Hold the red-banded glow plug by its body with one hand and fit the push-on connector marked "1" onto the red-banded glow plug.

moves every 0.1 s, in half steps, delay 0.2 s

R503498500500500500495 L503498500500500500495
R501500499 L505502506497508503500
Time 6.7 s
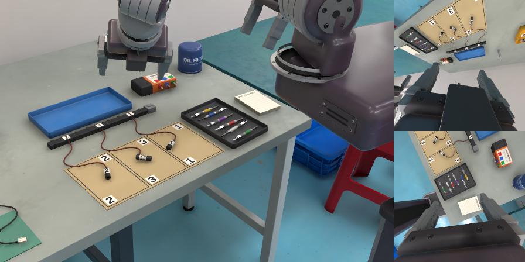C533 R539618539464591481456501590094e590508526 L474603459484579559401490486094e513495431

R499504493501498499495 L511506514496518507496
R496508490503496497500 L515512525491530511500
R493512487503494494495 L517518533488542514495
R493514487504496496500 L520522536488550517500
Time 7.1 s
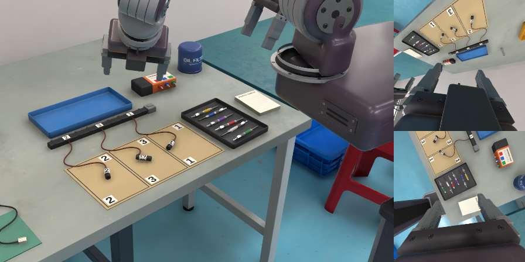C533 R539619538465592481455501589084e590508525 L475604461487580559401487495085e512495432

R493514487506496495495 L520524536490550518496
R493512487507496496500 L522524535490550518500
R495514486507496496495 L520522533490552518496
R495514489509496497500 L519520532491552517500
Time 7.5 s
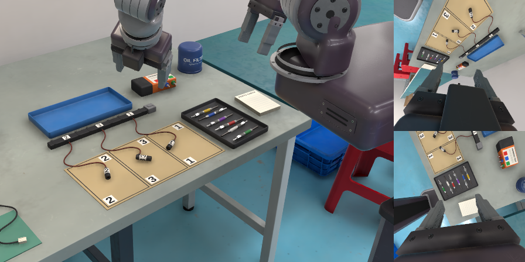C533 R537622535469594483452500588074e586510524 L479609469497584554408476531076e509498437

R493514487509496497495 L517520530492550518495
R493514487509498497500 L516522529492550518500
R493514487509498497495 L516524529492550518496
R493514487509496497500 L516524529494552517500
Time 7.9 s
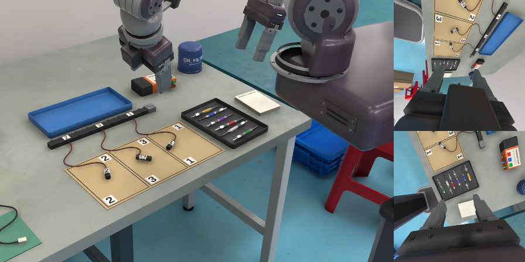C533 R535625532472595488450496586064e582511522 L482615475505587548430469564067e506500444

R495516489507496499495 L516522526495552518495
R493518487507496499500 L515522525495552518500
R493518487504496499495 L515522525495550518495
R495518486503494497500 L513524523497550517500
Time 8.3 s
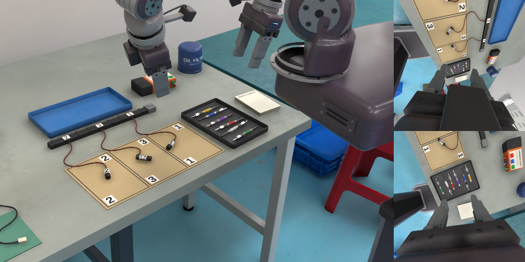C533 R533629530474596493448492585054e579513519 L485620481511591541464465587058e504503450

R495518489503494497494 L513526523497552517496
R493518487503494497500 L512526522497552517500
R493518487501496499495 L514524520497552517495
R495520489501496499500 L512524519497552517500
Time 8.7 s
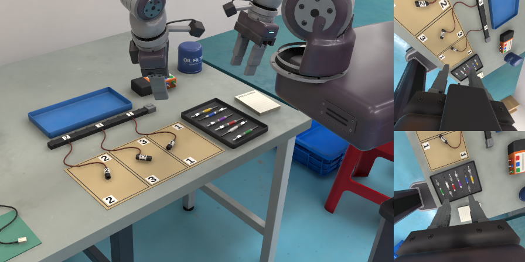C533 R531633527476597494444491582043e575516518 L487626486514593533504466594049e503507457

R496520490504496499495 L509524519498552516496
R496520490504496499500 L511526517498552516500
R496520490503496497495 L509526516498552516496
R496522490503496497500 L508528514498552516500
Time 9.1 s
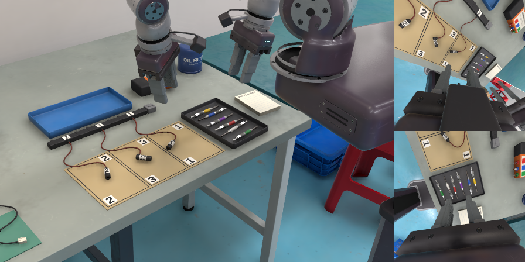C533 R529639525478598496441490580033e570520516 L489632491515596525547471583040e503513465

R497522491501496499495 L508528514498552516495
R499522490500496497500 L509528513498552516500
R499522493500496494495 L508526512498552516496
R499522493500496494500 L507528510498552516500
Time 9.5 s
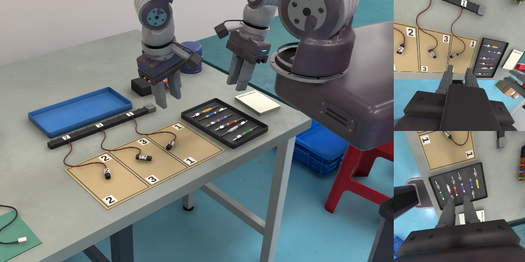C533 R528643523480598496439491579023e568523515 L490638494513597519575478562031e503516469

R500520494499498493495 L505530509498554513495
R500520494499498493500 L505530509498554513500
R502522496499498493500 L504528507498552513500
R503522494500498492500 L504530504497552514500
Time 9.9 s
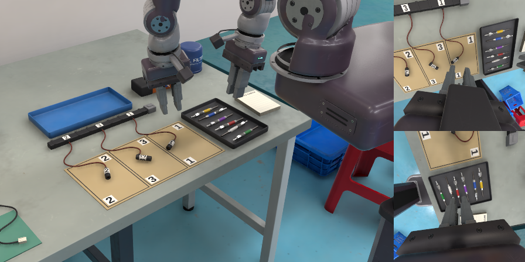C533 R527648522486599495437495577013e564527515 L491645496510599514595486528022e504522474

R504520496499498490500 L503530503497552514500
R503520497499498493500 L503530503497550511500
R504518499502498496500 L501526501498542510500
R503514500 L503518500498534507500
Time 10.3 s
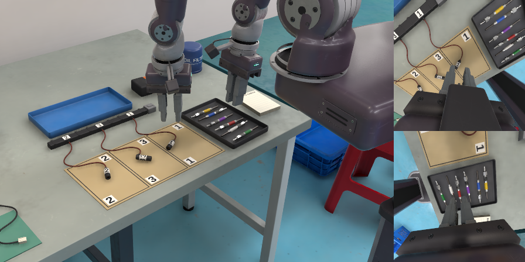C533 R527654521493600494435500576013e560533515 L491653497505600508599496486022e504529479

R501508499501500499500 L501510499500522506500
R503504500 L503506497500512503500
hold
R503500500
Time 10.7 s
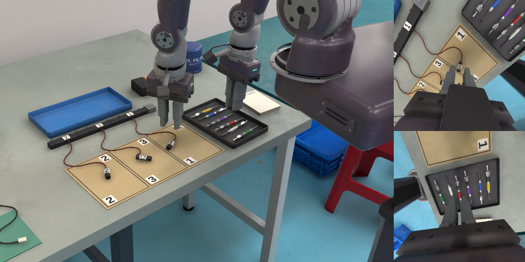C533 R527656521495600495435500576013e559536515 L491656497503600507595500468022e504532480

L503498500
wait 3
R504496499 L504496499
hold
hold
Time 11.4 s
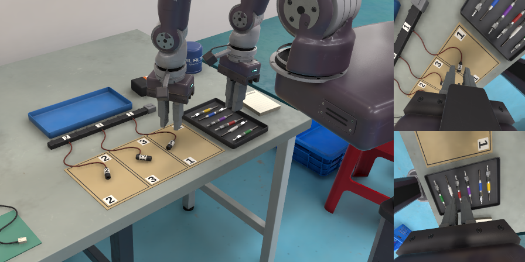C533 R527656521494600495435500576013e559536515 L491656497503600507595500468022e505532480

R504498499
hold
R501500499 L504500499
R500510500500498500500 L507508499
R500520500 L509518497
R500526500 L509526497
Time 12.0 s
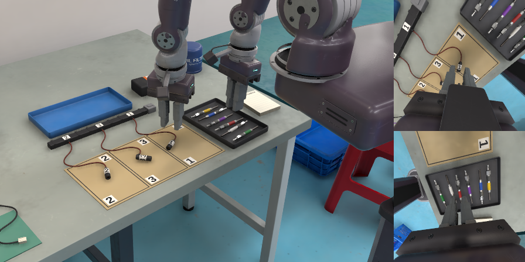C533 R528656521494600495435500576013e559536515 L492656497503600507595500468022e505532480

R499528499 L506528500
R500528500 L504530499
R500526500 L504528499
R503522500 L504522499
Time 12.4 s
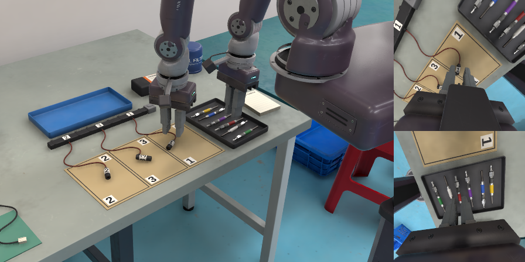C533 R527661521495600495434500575013e557541515 L493661497503600507595500468022e505537480

R503516500 L503514500
R503510500 L503510500
R501508499 L501508499
R501506499 L501506499
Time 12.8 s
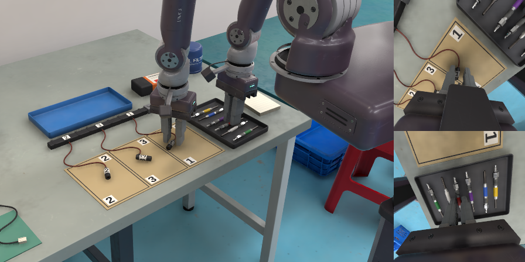C533 R527666521495600495434500575013e556545516 L493667497503600507595500468022e505542481

R501502499
L503500500
hold
hold
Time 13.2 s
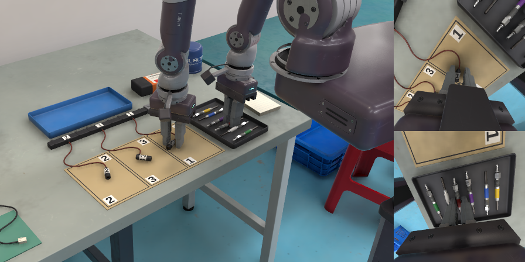C533 R527668521495600495434500575013e556547516 L493668497503600507595500468022e505544481

R503500500500500500487 L503498500499502501478
hold
L501498499500500500500
L501498499
hold
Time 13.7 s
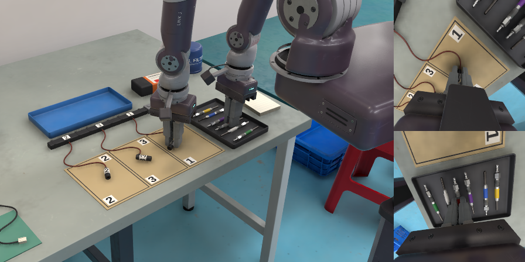C533 R527668521495600495434500575007e556547516 L493668497502600506594500467011e505544481

R504490499 L503486500
R503474497 L503470500
R499456496 L501454501500496500500
R499444490499504499500e506476495 L500446503499492496500e488450508
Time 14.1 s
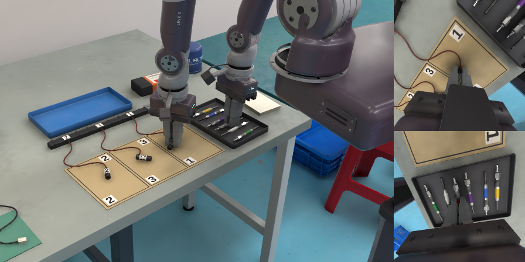C533 R527668521495600495434500575007e556546516 L493668497503600506594500467011e505543481

R496450487496512496500e512478492 L500454503497484491500e480458511
R496468487490520493500e510488493 L501474501496474487500e476476509
R496484484489526491500 L501488501496468484500
R496492484488530493500 L500494503499466484500
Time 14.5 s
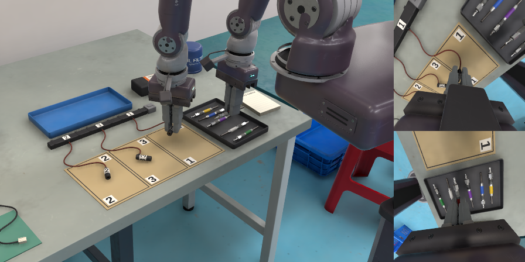C533 R526658519496600494437502578007e559539514 L493658497505600506596497473011e503533482

R495494483488530493500 L500496506499466484500
R495496480485528492500 L500496506501466483500
R492498477486528494500 L500496506502466484500
R491498476485530495500 L497498508503466486500
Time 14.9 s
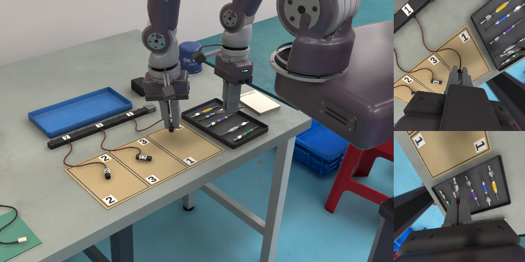C533 R525656516500599486455512588007e559539514 L492656498514599507599486497011e499533482

R489498474485530495500 L497498508505464485500
R489498474485528495500 L495498510505466485500
R488500470484528498500 L495500510505466485500
R485500470486530500500 L495500513506466486500
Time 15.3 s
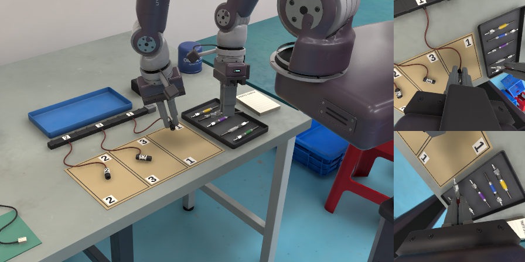C533 R523656511500597475476524594007e558541515 L491656500523596513594474522011e496535479

R484500468484530498500 L494500514509466486500
R484500466483528499500 L493500512509466486500
R481502465484528501500 L493500512509466486500
R481502468486528502500 L493500512510466488500
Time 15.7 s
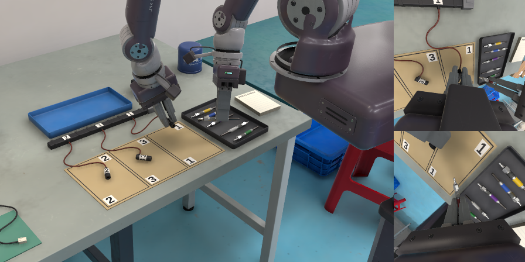C533 R519656505496594465497534594007e557544514 L490657503529593523583463543011e492538476

R482500473484530504500 L494500511512466489500
R482498475484530504500 L497500508512466489500
R482498481484528504500 L500498508513466491500
R483500485486528505500 L503498506513466491500
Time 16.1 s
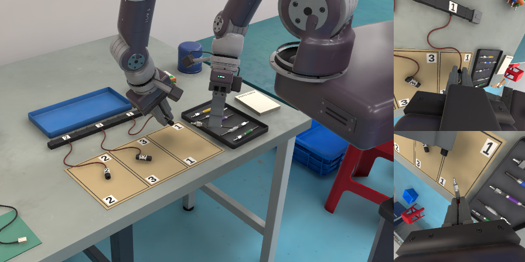C533 R515657498487589457515545588007e557546514 L488657506531588537565453559011e490541473

R485498490486528505500 L503496503513468491500
R488498493489524505500 L504496502513472493500
R489498497491518505500 L506498500510480496500
R490498501496510504500 L510498499506486497500
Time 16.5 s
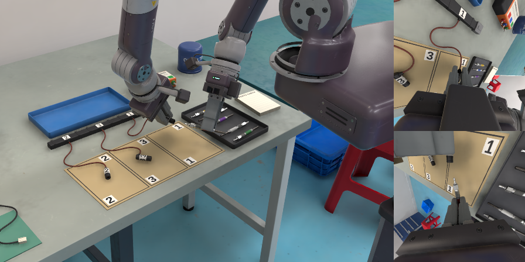C533 R511657495475584451532555578007e557548514 L488657507526582551546443568011e490543468

R493496501497506503500
L506498497
R503498500500500500500
hold
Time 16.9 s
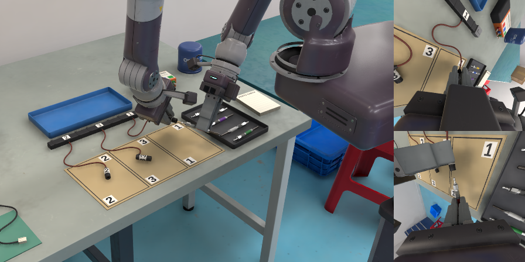C533 R508657495468581450537559572007e558549514 L489657507522579558536438570011e491544466

L503498500
hold
L504498499
L509496497499502499500
L511496495
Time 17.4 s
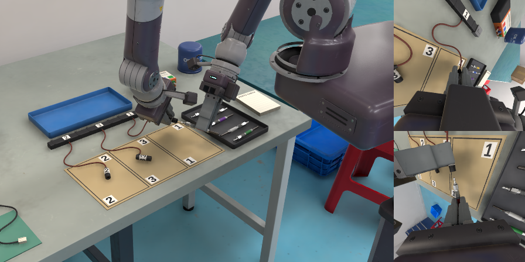C533 R508657495469581450537559572007e558549514 L489657507522579558537438570011e491544466

L511498495
L510498496
hold
hold
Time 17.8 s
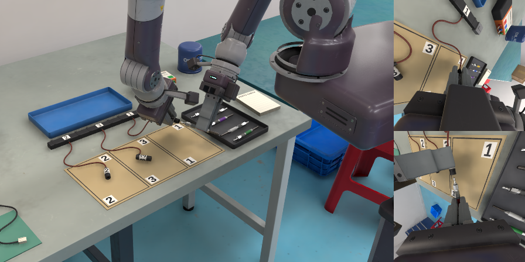C533 R508657495469581450537559572007e558549514 L490657506523579557537439570011e491544466

hold
L504498499
hold
L506496497501498501500
L507496496
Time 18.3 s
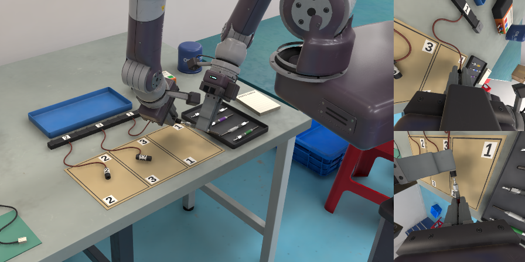C533 R508657495469581450537559572007e558549515 L491657506523579557537439570011e491544466

R501498499 L509498497
R500498500 L509500497
R499498501 L510500496499502499500
R497496503 L511498495
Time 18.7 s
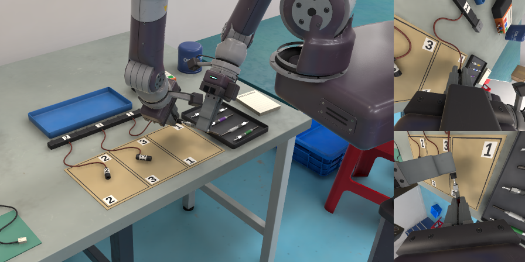C533 R508657495469581450537559572007e558549514 L492657505522579558537439570011e492544465

hold
hold
hold
R493496504503502503500 L513500496
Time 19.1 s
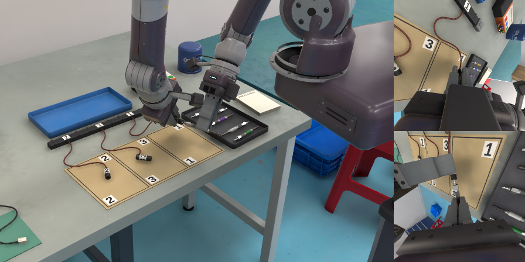C533 R508657495469581450537559572007e558549515 L492657505522579557537439570011e492543465

R491496505 L517500495500502497500
R490494507501504504500 L519500494
R488492508 L523500492499502496500
L526502489
R486492508503504506500 L530502488
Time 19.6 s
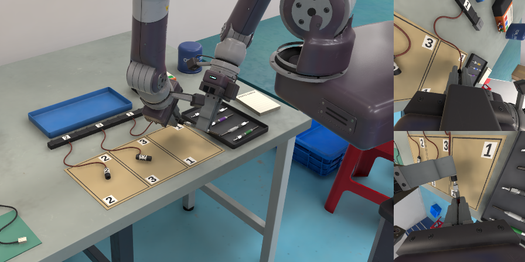C533 R508657495469581450537559572007e558549515 L493657505522579558537438570011e492544465

L527502488
R486492508
hold
hold
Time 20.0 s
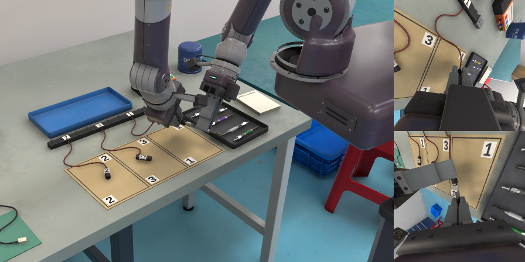C533 R508657495469581450537559572007e558549515 L494657504522579558537438570011e493543465

R487494507 L517502495
R490494507503502503500 L513500496
R493496504 L509500497497502497500
R497498500500500503500 L506498497499500499500
R501498499499500501500 L501498499500500500500
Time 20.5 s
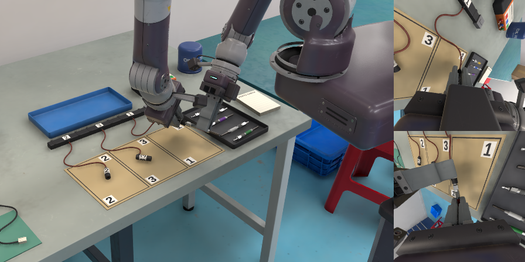C533 R508657495469581450537559572007e558549515 L494657504522578558537438570011e493543465

R506500497 L500496500
R506500497500500500500
hold
hold
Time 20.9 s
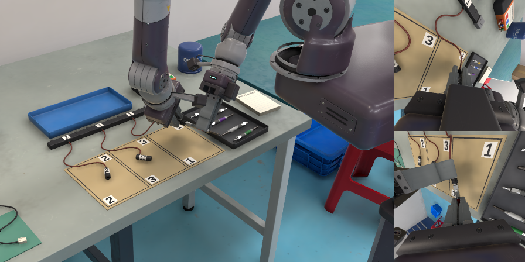C533 R508657495468581450537559572007e558549515 L494657504522579557537439570011e492543465

R504500499 L500498500
R503498500 L503498500500500500521
hold
hold
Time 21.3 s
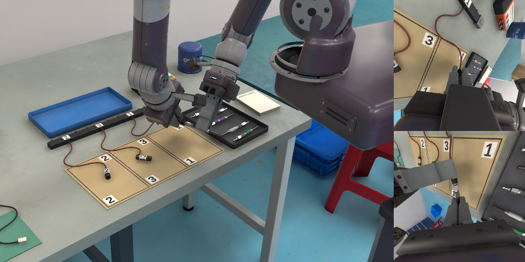C533 R508657495469581450537559572007e558549515 L494657504523579557537438570013e492543465

R501498499
L503496497
L499486490
L495474480
L487458468498498504500
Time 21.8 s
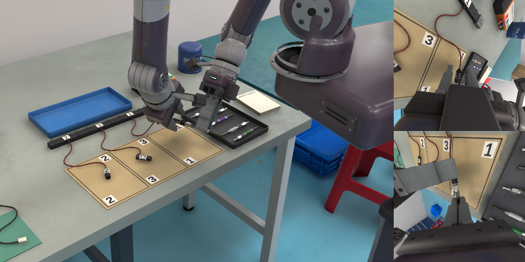C533 R508657495469581450537559572007e558549515 L494656504523579557537438570032e492543465

R503498500501500501500 L479448463497498506500
R500500497507494499500 L472442458491496511500
R497502497510486496500 L466440455487494515500
R495504494516478493500 L462436454482492516500
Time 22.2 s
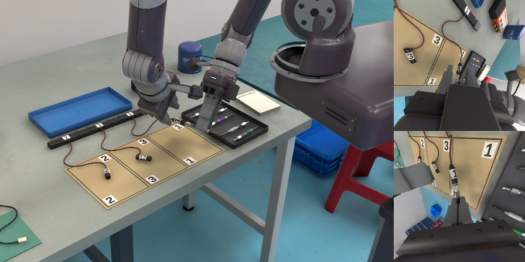C533 R508657494470582451536558573007e558549514 L489646496518581556538442572032e494532458

R492506494519474494500 L459438456482492516500
R493508496521474494500 L460444461484492515500
R494508497523474495500 L466452466487494512500
R493508498524472497500 L474464475491496508500
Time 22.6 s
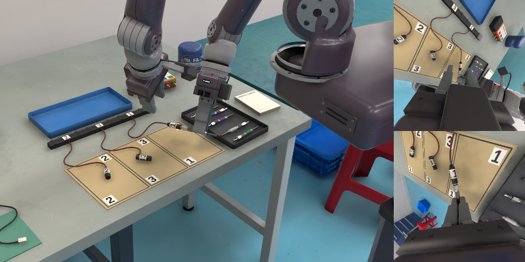C533 R506659493482589457525546585007e555550510 L480634487504588547539455580032e500518453

R494508500524472497500 L484474482494498505500
R494510500523472498500 L493486490
R496510501521472499500 L497494497499500501500
R496510501523472501500 L503498500
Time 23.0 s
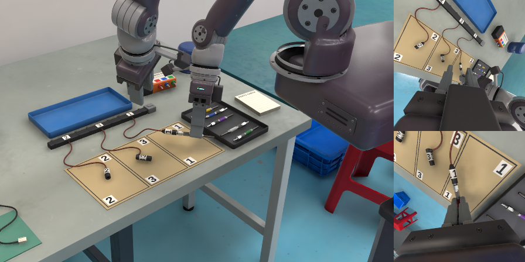C533 R504660493491595469510532594007e553552506 L476628483500590543540461583032e503513452

R499512501523472501500
R497512500523472504500
R499514501523474504500
R499514501516482502500
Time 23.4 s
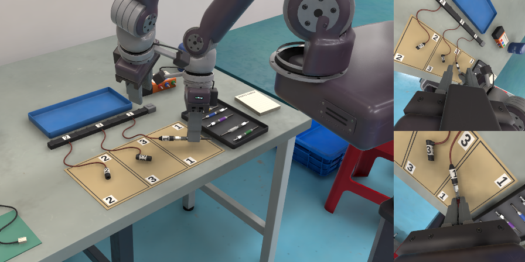C533 R503663494497598483490517598007e551554500 L476628483499590543540461583032e503512452

R500516500507490502500
R503510500
R503502500501500501500
hold
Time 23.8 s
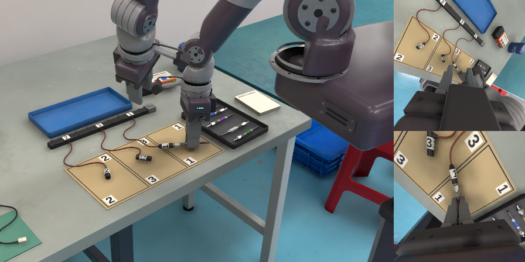C533 R502667494497600492478507597007e551558497 L476628483500590543540461583032e503512452

hold
hold
R503500500
R503504500
R503504500
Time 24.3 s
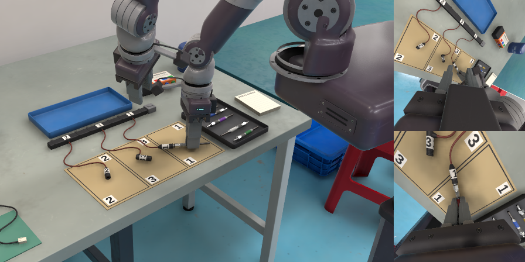C533 R502667494496600492478507597007e551558496 L476628483500590543540461583032e503512452

R501502499
R501502499
R503504500
R503498500
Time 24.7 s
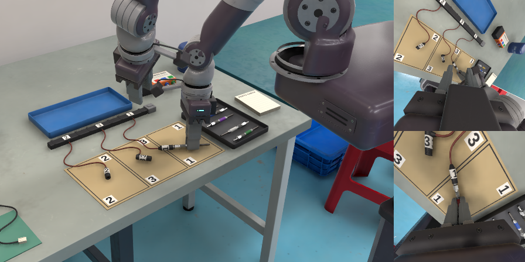C533 R502668494496600492478507597007e551559496 L476628483500590543540461583032e503512452

hold
hold
hold
hold
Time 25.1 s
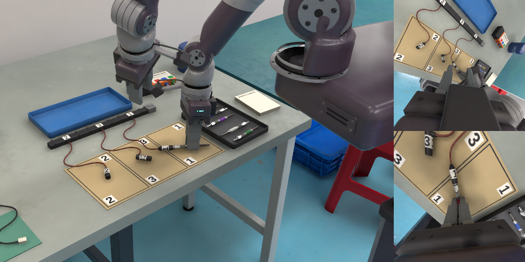C533 R502668494496600492478507597007e551559496 L476628483500590543540461583032e503512452

hold
R503498500500500500523
hold
hold
R503498500
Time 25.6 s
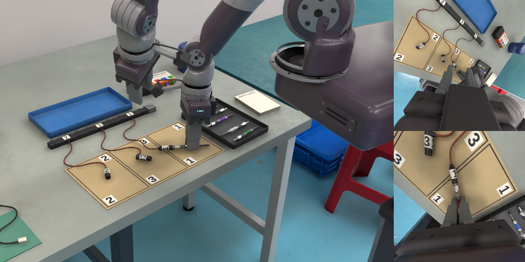C533 R502668494496600492478507597024e551559496 L476628483500590543540461583032e503512452

hold
R503486500
R506470500
R510452499500500503500
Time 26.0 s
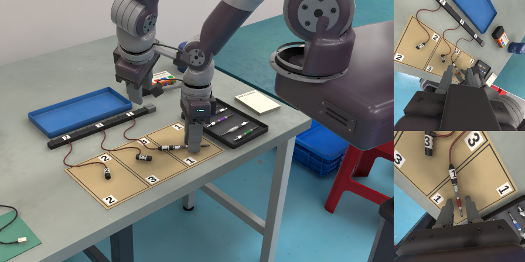C533 R502668494497600492478507597030e551559497 L476628483500590543540461583032e503512452

R518440499501500504500
R528432501503500509500
R538430500502502514500
R542440499504502516500
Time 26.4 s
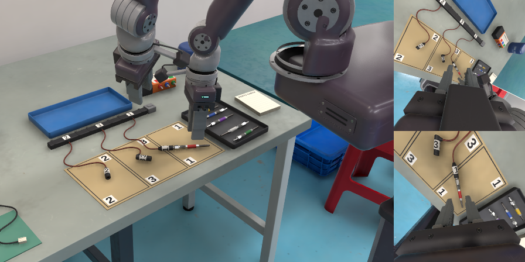C533 R506656494492599493478505597030e553544496 L476628483500590543540461583032e503512452

R542452499504502513500
R535466500503500509500
R525476501503500506500
R516488502
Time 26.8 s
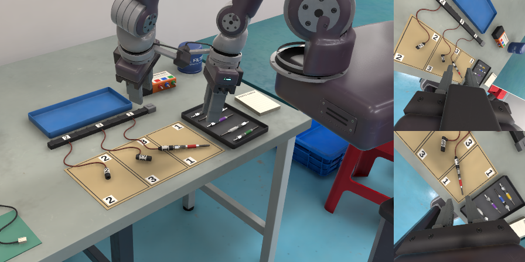C533 R513646494483598495479501598030e558531496 L476628483500590543540461583032e503512452

hold
hold
hold
hold
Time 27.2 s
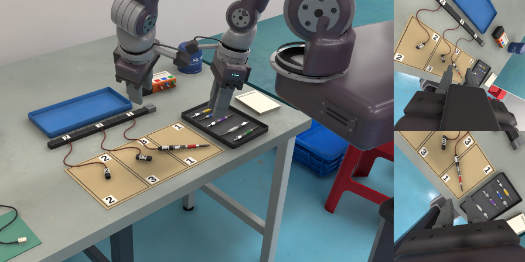C533 R515644494481598496479500598030e560527495 L476628483500590543540461583032e503512452

hold
hold
hold
hold
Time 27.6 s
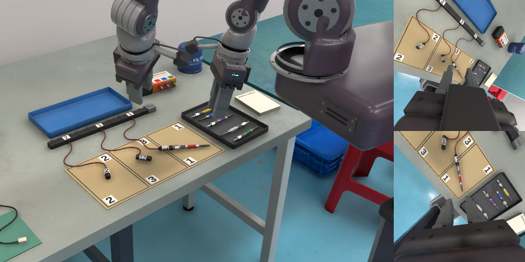C533 R515644494481598496479500598030e560527495 L476628483500590543540461583032e503512452

hold
hold
hold
hold
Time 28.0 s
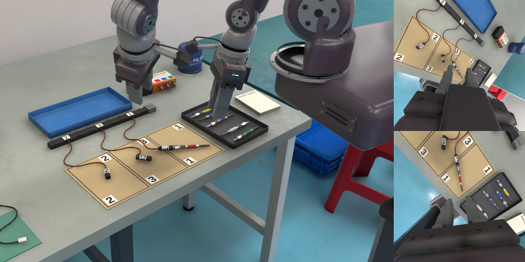C533 R515644494481598496479500598030e560527495 L476628483500590543540461583032e503512452

done
